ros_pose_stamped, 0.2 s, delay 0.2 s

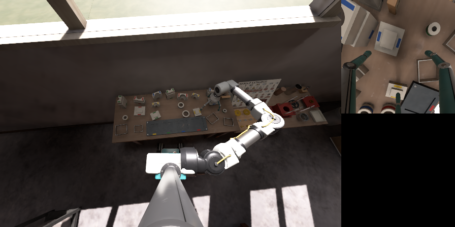R 518 -372 63, 0 0 -100, -100 2 0, 175, tips 0 -95 200, 83 47 200, -82 47 200. Base. Camera 45 -10 1060, 36 1 -93, 1 -100 -1
pose: {position: {x: 0.5179, y: -0.3721, z: 0.0627}, orientation: {x: 0.701, y: -0.713, z: 0.003, w: 0.001}}
gripper: {position: 0.1749}
thumb: {thumb_x: 0.0000, thumb_y: -0.0948, thumb_z: 0.1995}
index: {index_x: 0.0826, index_y: 0.0474, index_z: 0.1998}
middle: {middle_x: -0.0820, middle_y: 0.0473, middle_z: 0.1998}
base: {forward: 0.0000, left: 0.0000, turn_left: 0.000}

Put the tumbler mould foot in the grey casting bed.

pose: {position: {x: 0.5481, y: -0.3842, z: 0.0760}, orientation: {x: 0.428, y: -0.904, z: 0.000, w: 0.001}}
index: {index_x: 0.0826, index_y: 0.0473, index_z: 0.1999}
middle: {middle_x: -0.0819, middle_y: 0.0473, middle_z: 0.1999}
